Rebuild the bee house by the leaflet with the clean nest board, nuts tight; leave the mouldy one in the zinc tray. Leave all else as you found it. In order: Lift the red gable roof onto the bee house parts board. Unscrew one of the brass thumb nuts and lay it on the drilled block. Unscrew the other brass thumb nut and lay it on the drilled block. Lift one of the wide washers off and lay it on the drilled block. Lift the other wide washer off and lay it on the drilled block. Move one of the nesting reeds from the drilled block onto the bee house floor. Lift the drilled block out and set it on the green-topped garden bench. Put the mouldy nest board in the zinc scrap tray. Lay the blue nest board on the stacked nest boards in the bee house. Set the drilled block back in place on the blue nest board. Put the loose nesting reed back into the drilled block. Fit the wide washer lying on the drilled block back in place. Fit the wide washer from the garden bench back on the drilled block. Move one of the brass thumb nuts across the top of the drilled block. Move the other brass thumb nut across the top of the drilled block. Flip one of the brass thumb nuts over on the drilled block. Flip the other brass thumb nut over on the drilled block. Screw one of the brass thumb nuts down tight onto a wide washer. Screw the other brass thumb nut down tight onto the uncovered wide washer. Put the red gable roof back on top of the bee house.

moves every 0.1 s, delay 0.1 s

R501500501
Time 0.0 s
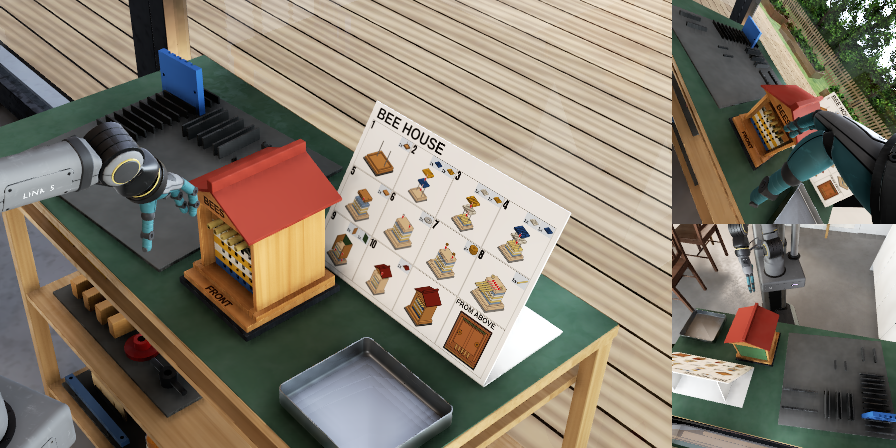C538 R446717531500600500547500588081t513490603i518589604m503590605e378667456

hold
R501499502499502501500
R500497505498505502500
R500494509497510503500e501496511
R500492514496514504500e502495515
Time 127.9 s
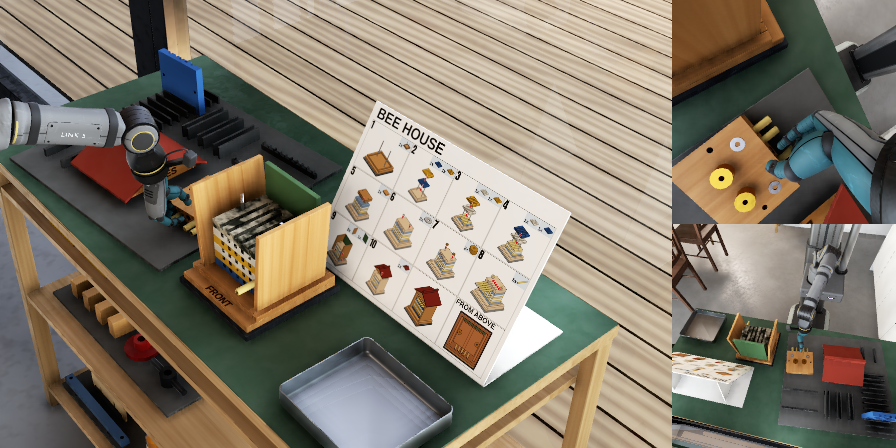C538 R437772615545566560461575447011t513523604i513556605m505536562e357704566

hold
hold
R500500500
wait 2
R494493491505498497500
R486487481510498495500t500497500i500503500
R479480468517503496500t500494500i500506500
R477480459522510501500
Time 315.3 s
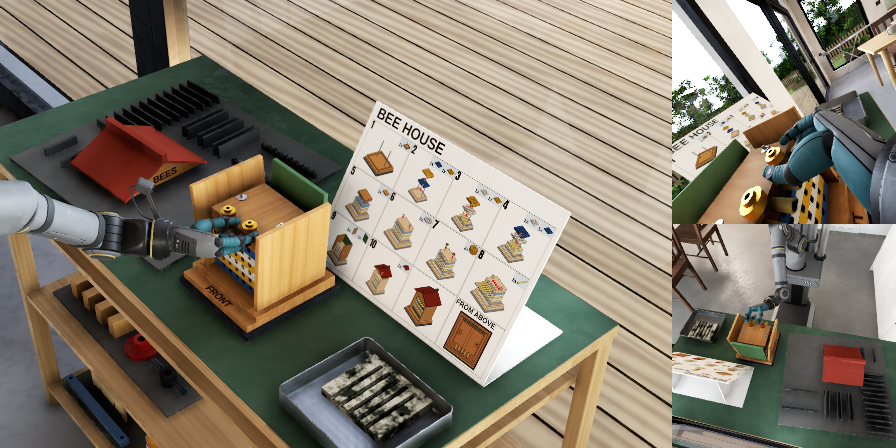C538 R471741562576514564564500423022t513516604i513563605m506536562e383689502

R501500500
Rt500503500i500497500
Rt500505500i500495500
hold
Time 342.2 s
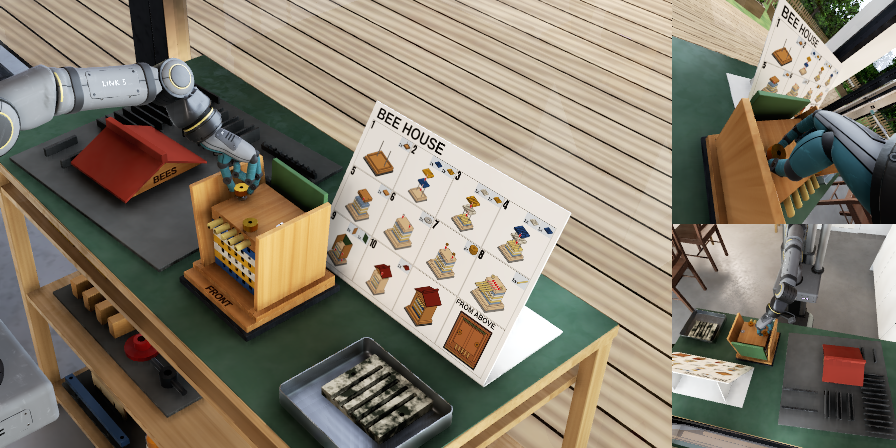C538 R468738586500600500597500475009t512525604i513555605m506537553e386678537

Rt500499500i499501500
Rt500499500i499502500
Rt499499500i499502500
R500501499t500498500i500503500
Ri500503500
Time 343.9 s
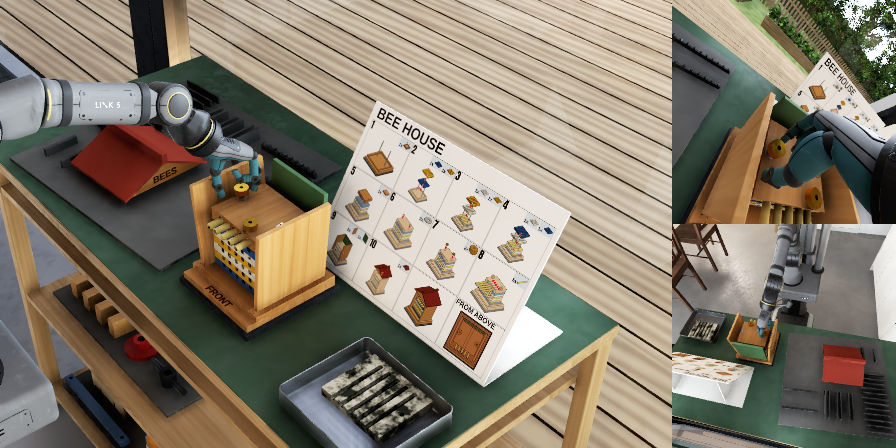C538 R466738584500600500592500540028t512512605i513568605m506537562e384672525

R500498490501474500500
R500499484
R496500480
R491500482
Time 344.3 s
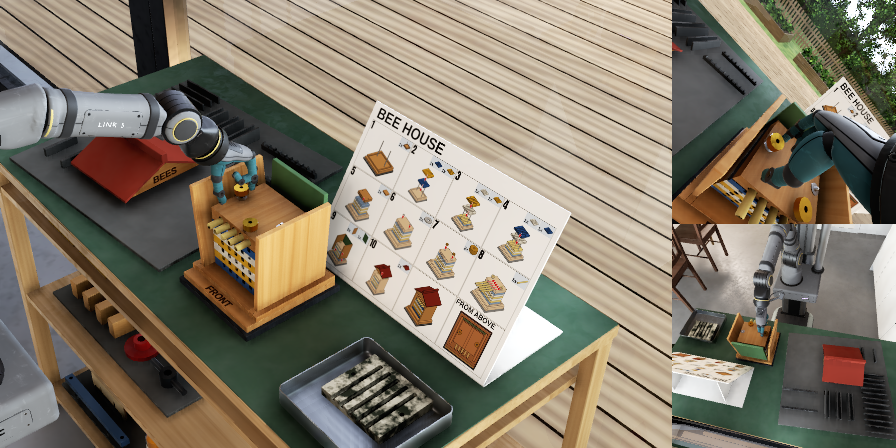C538 R466737581501600500577499564029t512512605i513570605m506537562e385671520

R486500488i500497500
R483500496
R483500504i500497500
R486500511i500499500
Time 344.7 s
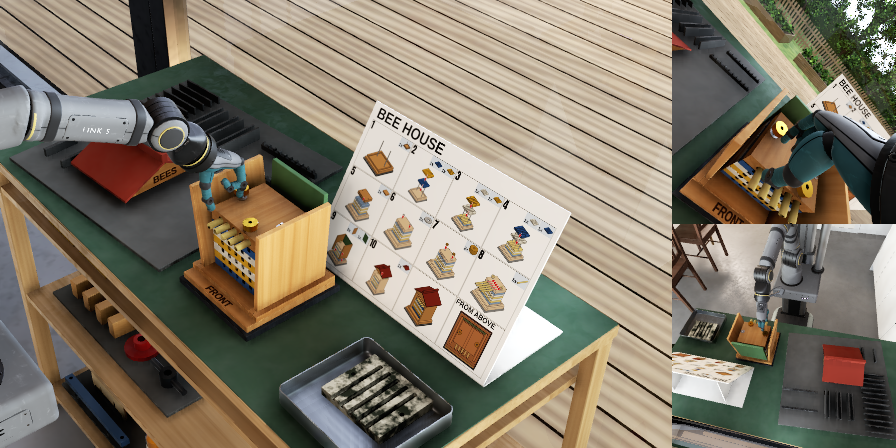C538 R461737577500600501577499564028t512511605i512567605m506537562e381670517

R492500516i500501500
R499500518
R508500516
R515500512
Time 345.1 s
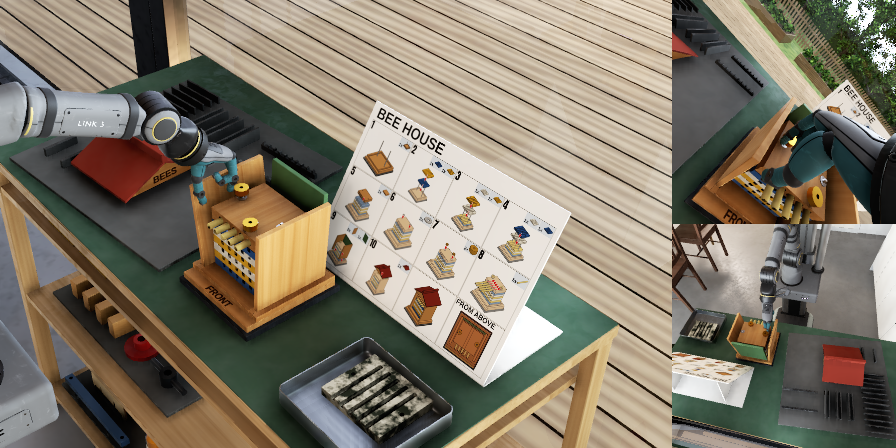C538 R459737582500600500577500564027t512511605i513565605m506537562e380669517

R519500504i500504500
R520500496i499507501
R517500486
R513500480i498506500
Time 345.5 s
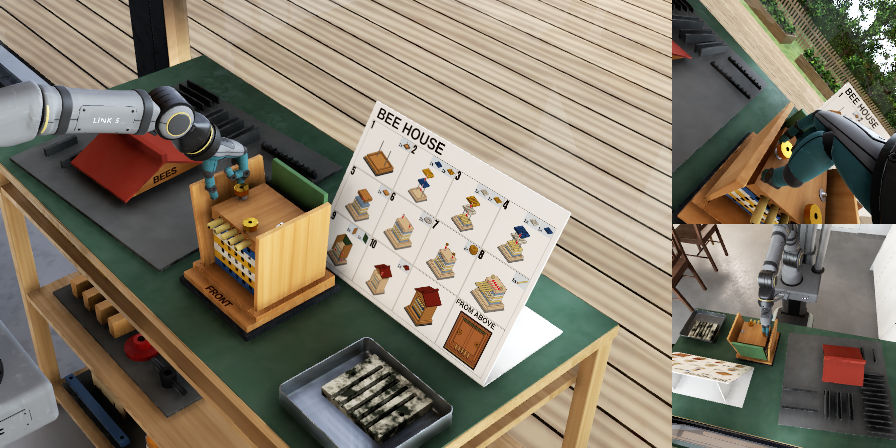C538 R464737585500600500576500565029t512511605i514569606m506537562e384671520

R503500479i498500499
R494500481i498496499
R487500488i499496500
R483500495i500495500
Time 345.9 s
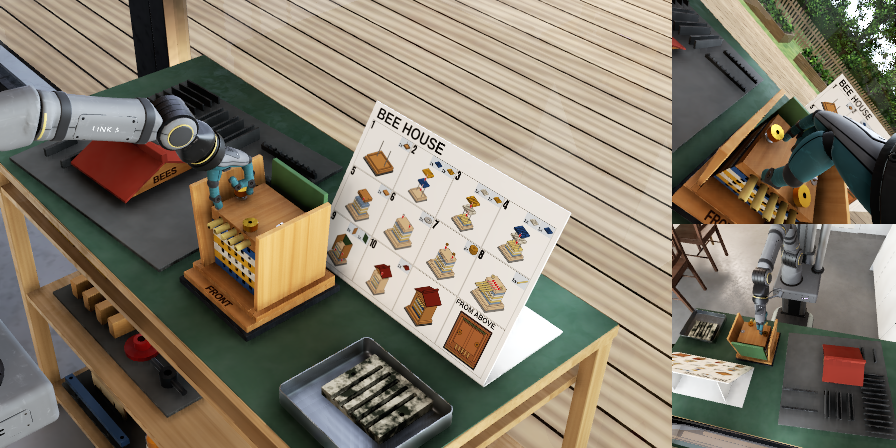C538 R464737578500600501577499564030t512511605i512571605m506537562e383671518

R483500504i501497500
R486500511
R492500516
R500500518
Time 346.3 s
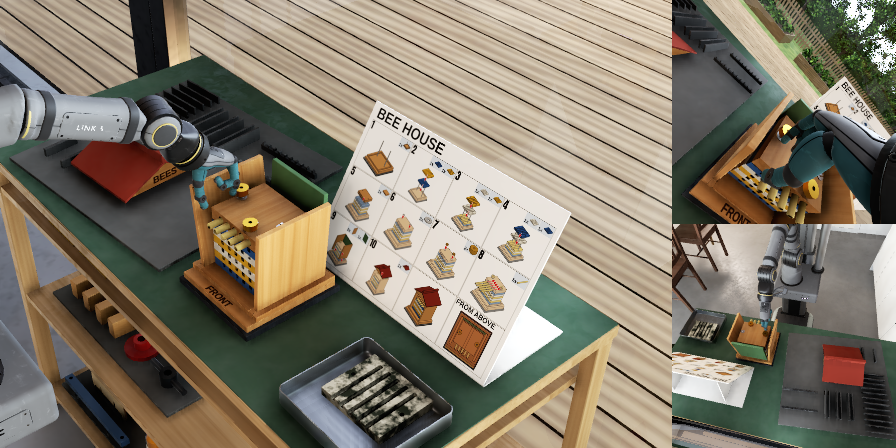C538 R459737579500600501577499564028t512511605i512567605m506537562e379669516

R508500516
R515500512i500503501
R519500504
R520500496i499507501
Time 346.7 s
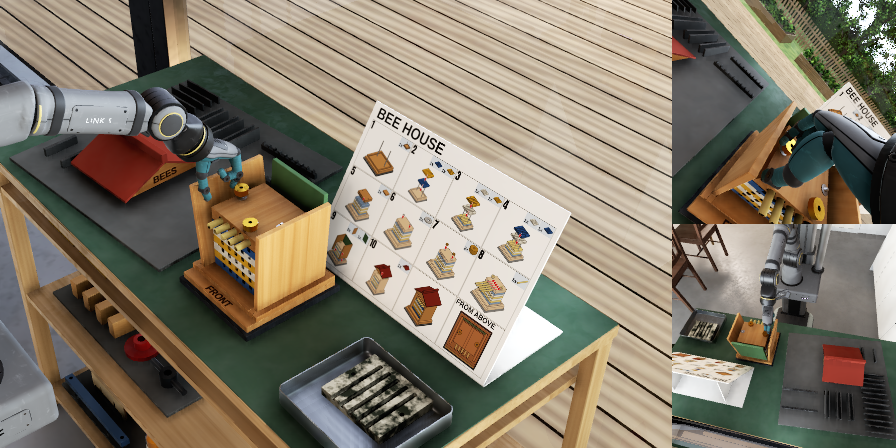C538 R461737585500600500576500564026t512511605i513564605m506537562e382670519

R517500486i499506500
R512501480
R503500478i498499499
R494500481
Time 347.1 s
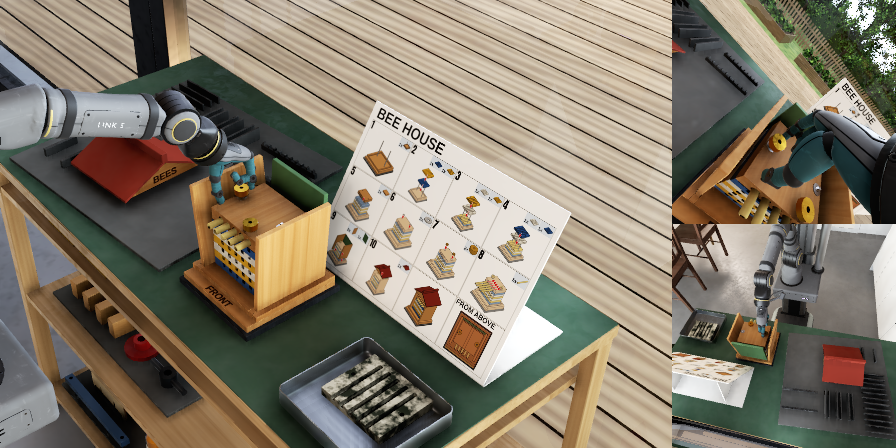C538 R466738581500600501576500564031t512511605i513573606m506537562e385671519

R487499488i499496500
R483500495i500496500
R483500504i500496500
R485500511i501497500
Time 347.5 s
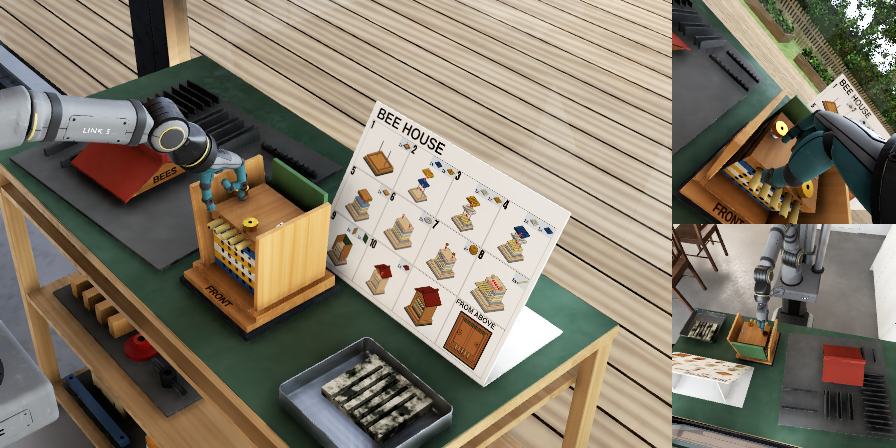C538 R461738577500600501577499564029t512511605i512569605m506537562e381670516

R492500516i501499500
R500500518i501500500
R508500516i501501500
R514500512
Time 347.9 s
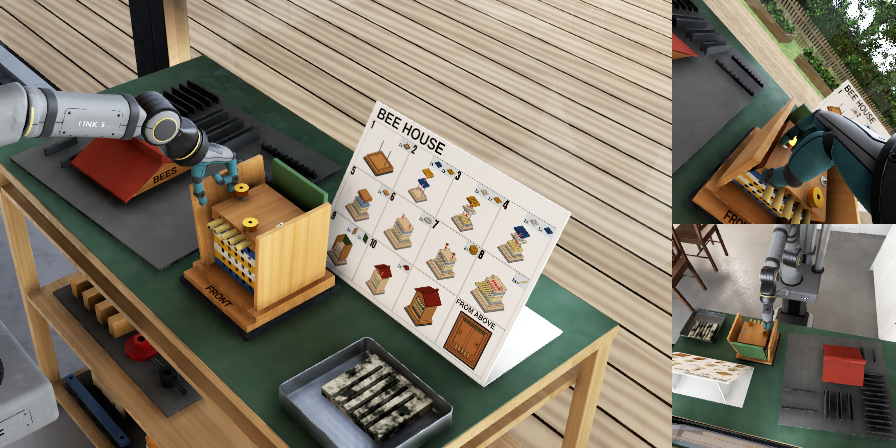C538 R459738582500600500577500564027t512511605i513565605m506537562e380669517

R518500504500500500500i500505501
R520500496i499506501
R517500487i498507501
R513501480i498505500
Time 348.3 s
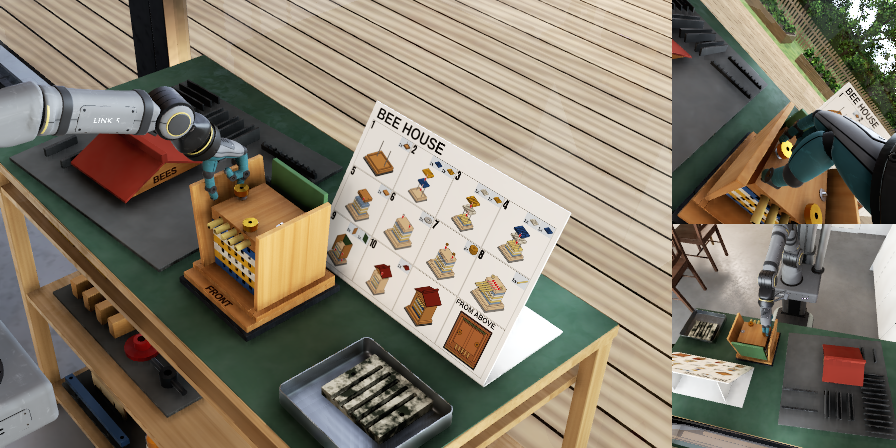C538 R463737585500600500576500565029t512511605i515569606m506537562e384671520

R503500478i497500499
R494500481i498496499
R487499488i499496499
R483500495i500496500
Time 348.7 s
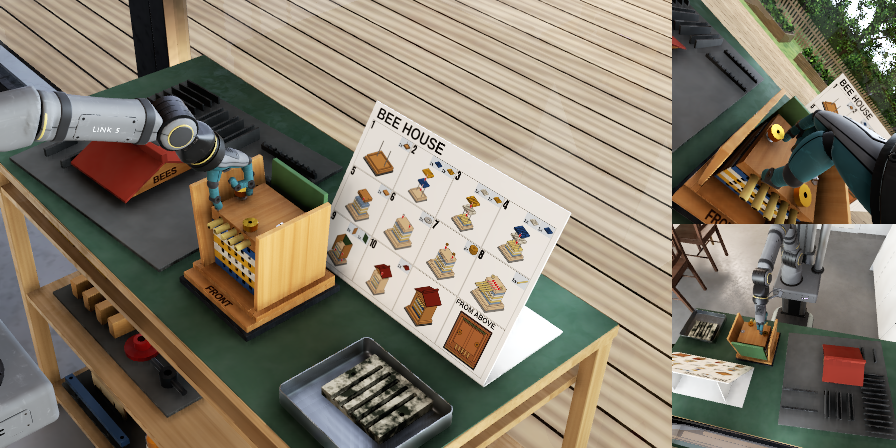C538 R464738578500600500577500564030t512511605i511571605m506537562e384671518

R483500504i500497500
R486500511i501498501
R492500516i501499500
R499500518i501500500
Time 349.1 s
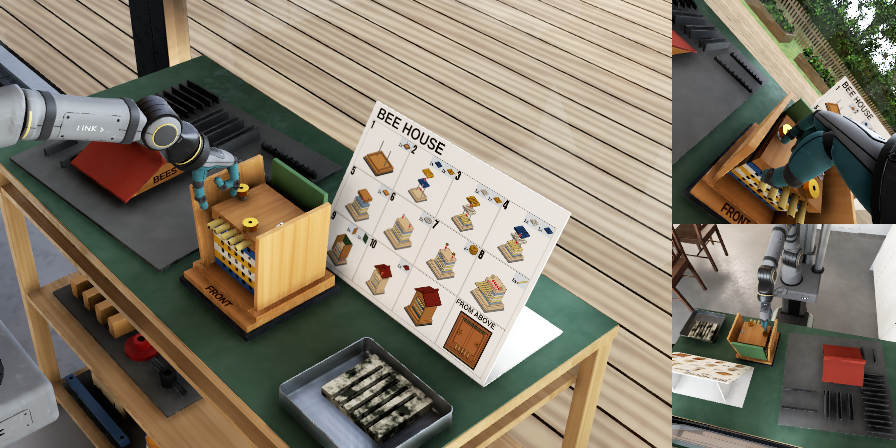C538 R459738579500600500577500564028t512511605i512567605m506537562e379669516

R508500516i501501500
R515500512
R519500504i500504501
R520500496i499506500
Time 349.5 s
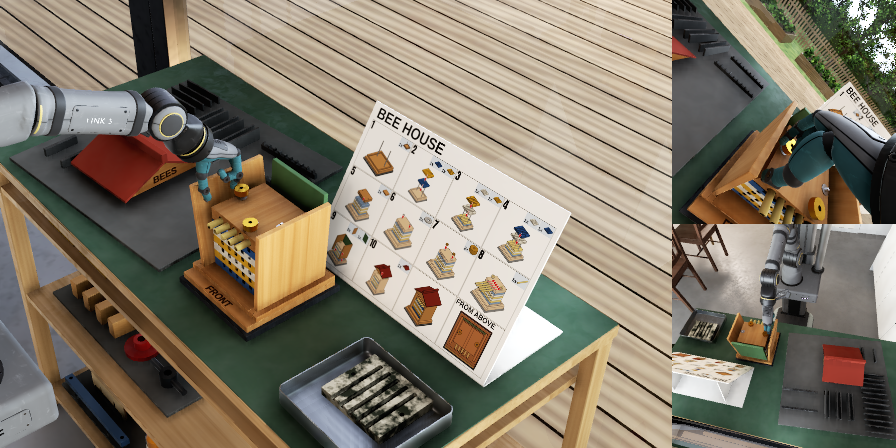C538 R461738585500600500576500564026t512511605i514563605m506537562e382670519

R517500487i498507500
R513501480
R503500478
R495500481i499496500
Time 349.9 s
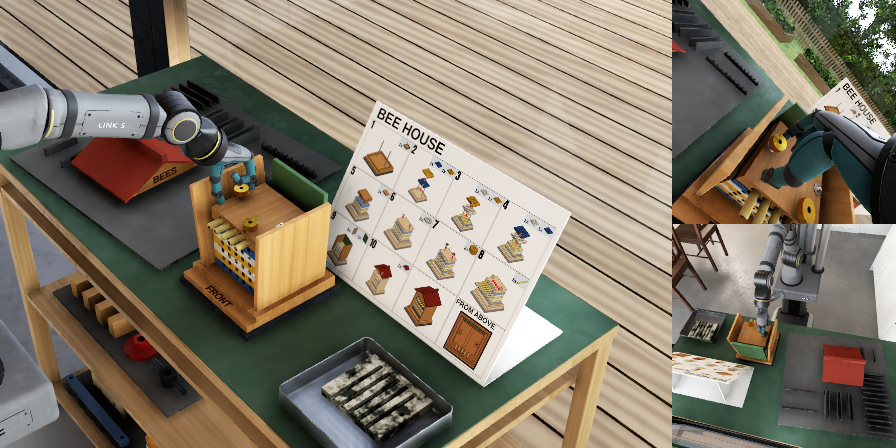C538 R466738581500600500576500564031t512511605i512573605m506537562e385671519

R493500488
Ri500496500
Ri500497500
Ri500497500
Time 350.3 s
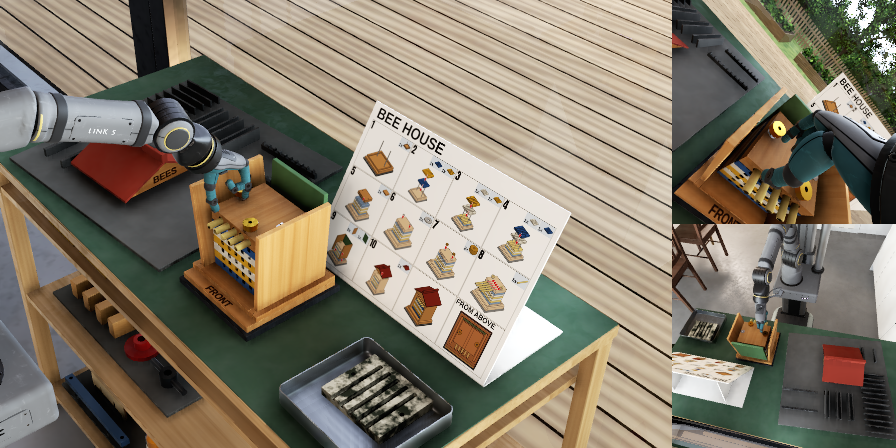C538 R464738577500600500577500564029t512511605i512569605m506537562e383670517

Ri501499500
R500499500
R494499500
R487499501
R484500505
R485500511
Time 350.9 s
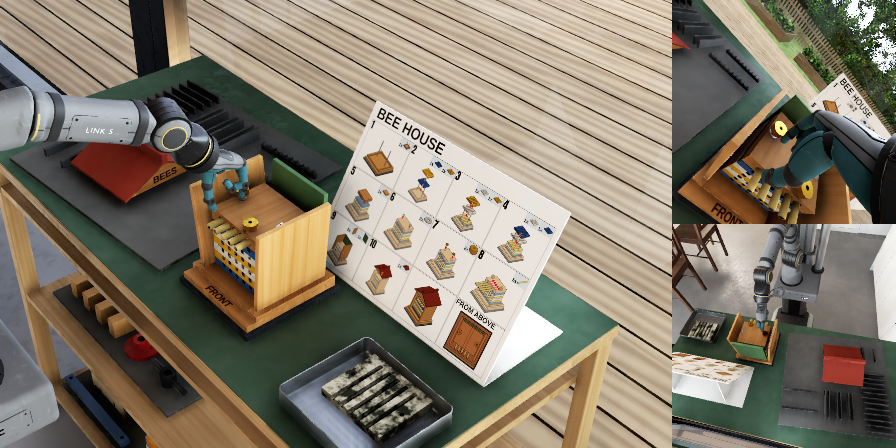C538 R462738577500600500577500564028t512511605i513567605m506537562e381670516

R492500516
R499500518
R508501516
R515500512
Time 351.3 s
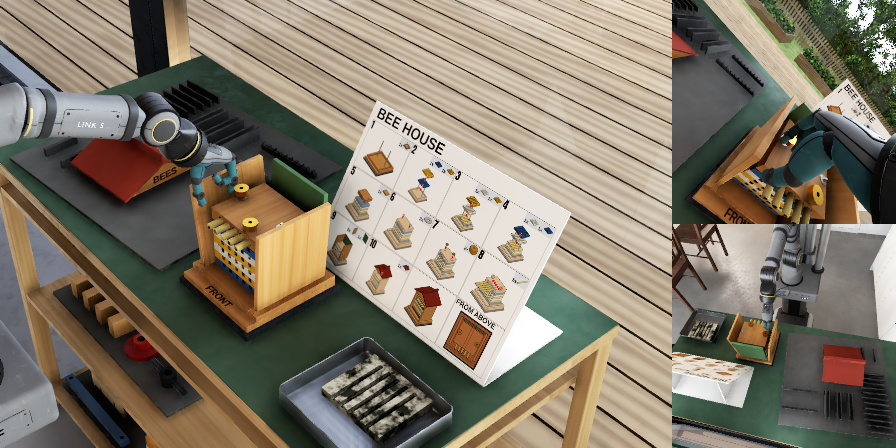C538 R458738582500600500577500564028t512511605i513567605m506537562e380669517

R519500504
R519500496i499503500
R516500487
R512500480i498503500
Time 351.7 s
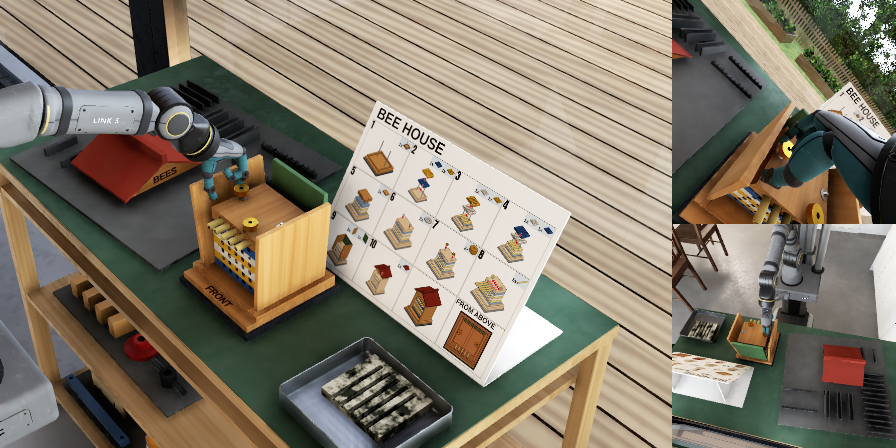C538 R463738585500600500576500565028t512511605i514566605m506537562e385671520

R503500478i498499500
R494500481i498496500
R486500488i499496500
R482500495i500495500
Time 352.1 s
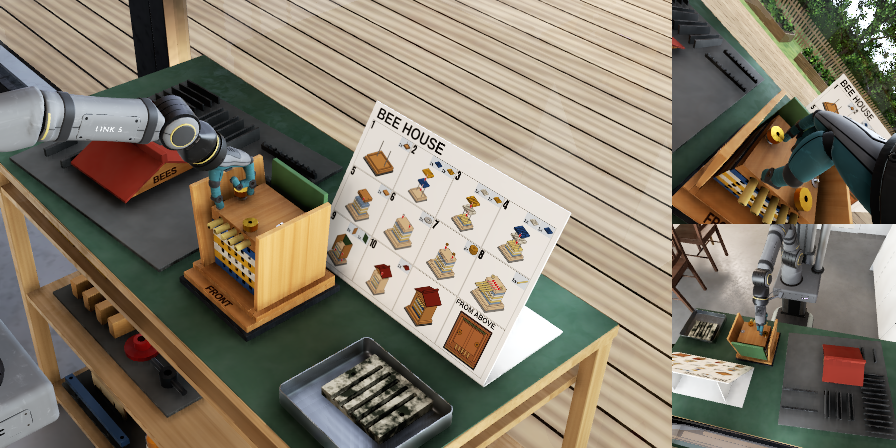C538 R465738578500600500577500564030t512511605i512571605m506537562e384671517

R483500504
R486500511i501498500
R492500516i501500500
R499500518i501501500
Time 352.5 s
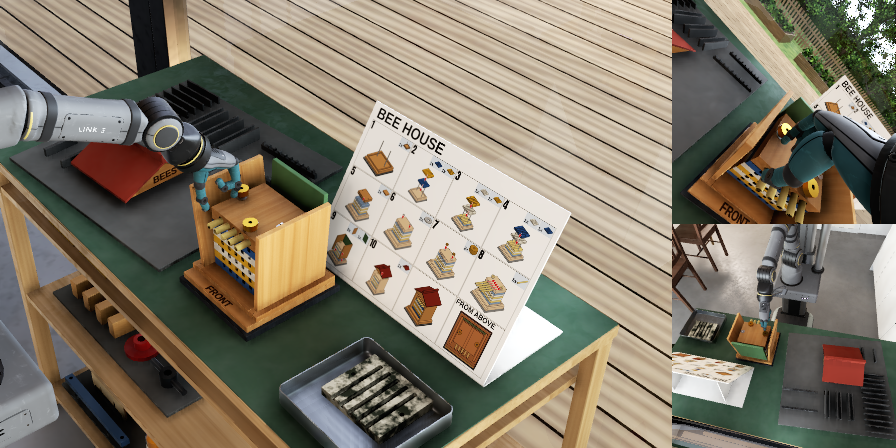C538 R459738579500600500577500564028t512511605i512566605m506537562e380669516

R507500516
R514500512i501503500
R519500504i500503500
R520500496i499505500
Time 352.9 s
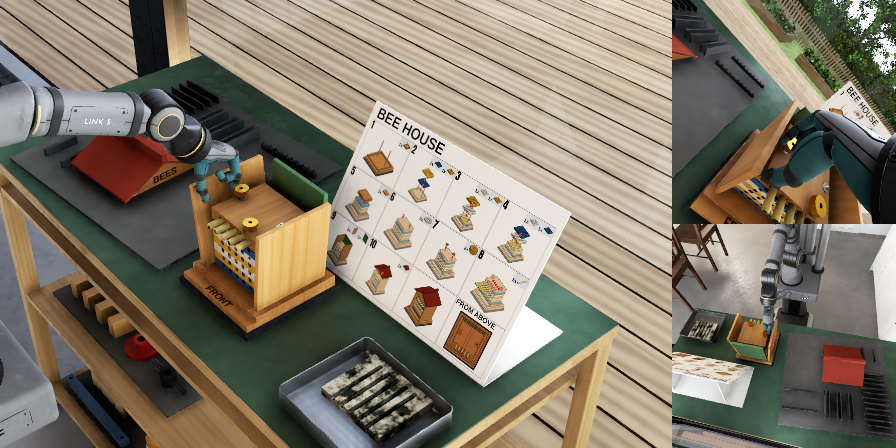C538 R460738584500600500577500564026t512511605i513564605m506537562e383670519

R517500487i499506500
R512500480i498504500
R503500478
R494500481i498496500
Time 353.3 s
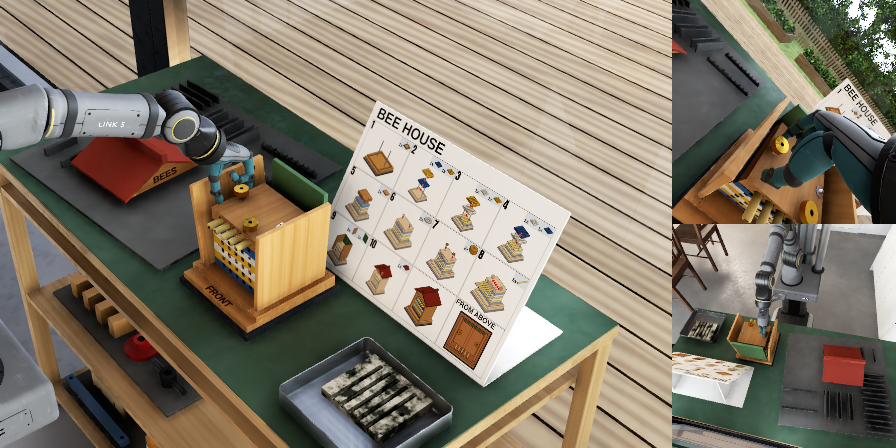C538 R465738582500600500576500565031t512511605i514573605m506537562e386671519

R486500488i499495500
R483500495i500494501
R483499504
R486500511i501497500
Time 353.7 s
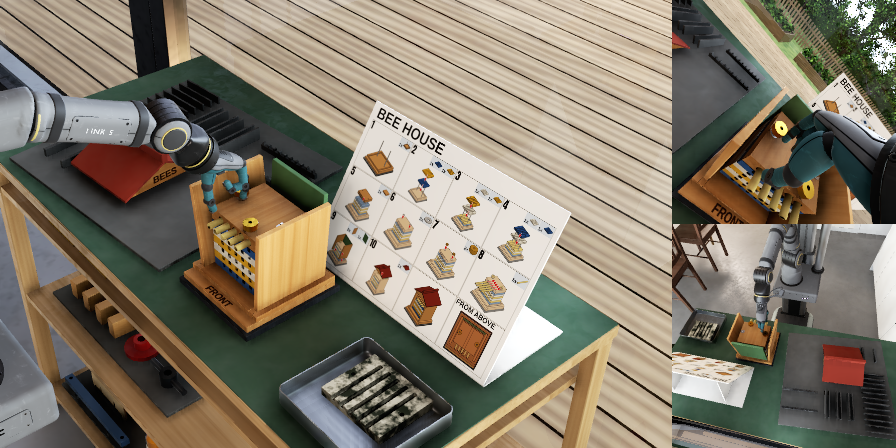C538 R462738577500600500577500564029t512511605i511569605m506537562e381670516

R492500516i501499500
R499500518i501501500
R508500516
R514500512i500502500
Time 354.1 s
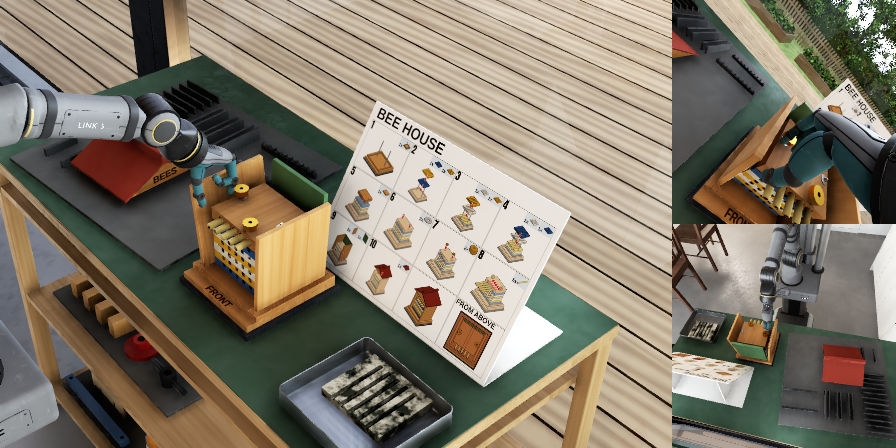C538 R458738582500600500577500564027t512511605i512566606m506537562e380670517

R518500504
R520500497i499504500
R515500494i499505500
Ri498504499
